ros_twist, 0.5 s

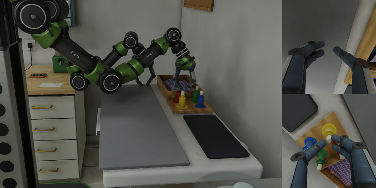R 688 -66 115, 0 0 -100, -87 50 0, 12, tips 0 -15 146, 12 13 147, -12 14 147. L 530 122 80, 0 0 -100, 100 1 0, 19, tips 0 18 145, 12 -17 146, -12 -17 146. Base. Camera 342 -1245 513, 12 93 -34, 99 -12 2

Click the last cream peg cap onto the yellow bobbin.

right_twist: {linear: {x: 0.001, y: -0.002, z: -0.022}, angular: {x: 0.00, y: 0.00, z: 0.00}}
right_gripper: {position: 0.016}
right_thumb: {thumb_x: 0.000, thumb_y: 0.000, thumb_z: 0.000}
right_index: {index_x: 0.000, index_y: 0.000, index_z: 0.000}
right_middle: {middle_x: 0.000, middle_y: 0.000, middle_z: 0.000}
left_twist: {linear: {x: 0.000, y: 0.000, z: 0.000}, angular: {x: 0.00, y: 0.00, z: 0.00}}
left_gripper: {position: 0.019}
left_thumb: {thumb_x: 0.000, thumb_y: 0.000, thumb_z: 0.000}
left_index: {index_x: 0.000, index_y: 0.000, index_z: 0.000}
left_middle: {middle_x: 0.000, middle_y: 0.000, middle_z: 0.000}
cmd_vel: {linear: {x: 0.000, y: 0.000}, angular: {z: 0.000}}
